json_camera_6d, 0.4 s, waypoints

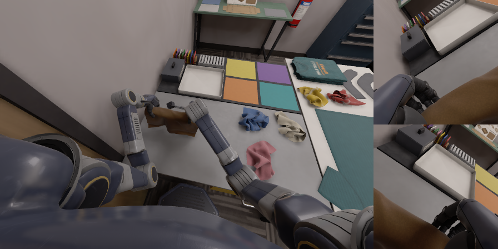R 21 -41 686, -10 51 86, 20 -83 52, 46, tips 15 12 124, 21 73 125, 4 74 125, -13 67 122, -28 68 110. L -173 -76 707, 10 54 83, -20 83 -52, 48, tips 15 -13 124, 21 -76 126, 4 -75 126, -13 -67 122, -28 -70 109. Base. Head 12 58. Camera 1462, 0 -53 -85
{"right": {"position": [0.021, -0.041, 0.686], "rotation": [-0.973, -0.228, 0.017, 0.204, -0.832, 0.516], "gripper": 0.046, "thumb": [0.015, 0.012, 0.124], "index": [0.021, 0.073, 0.125], "middle": [0.004, 0.074, 0.125], "ring": [-0.013, 0.067, 0.122], "little": [-0.028, 0.068, 0.110]}, "left": {"position": [-0.173, -0.076, 0.707], "rotation": [0.974, 0.116, -0.194, -0.202, 0.832, -0.516], "gripper": 0.048, "thumb": [0.015, -0.013, 0.124], "index": [0.021, -0.076, 0.126], "middle": [0.004, -0.075, 0.126], "ring": [-0.013, -0.067, 0.122], "little": [-0.028, -0.070, 0.109]}, "base": [0.000, 0.000, 0.000], "head": [0.209, 1.012]}

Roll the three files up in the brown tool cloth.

{"right": {"position": [0.014, -0.009, 0.682], "rotation": [-0.974, -0.227, 0.015, 0.202, -0.832, 0.516], "gripper": 0.032, "thumb": [0.016, 0.031, 0.121], "index": [0.021, 0.062, 0.123], "middle": [0.004, 0.067, 0.124], "ring": [-0.013, 0.066, 0.122], "little": [-0.028, 0.069, 0.110]}, "left": {"position": [-0.179, -0.044, 0.704], "rotation": [0.973, 0.117, -0.197, -0.205, 0.832, -0.515], "gripper": 0.033, "thumb": [0.017, -0.032, 0.121], "index": [0.021, -0.063, 0.123], "middle": [0.005, -0.068, 0.124], "ring": [-0.013, -0.068, 0.122], "little": [-0.028, -0.070, 0.109]}, "base": [0.000, 0.000, 0.000], "head": [0.208, 1.011]}
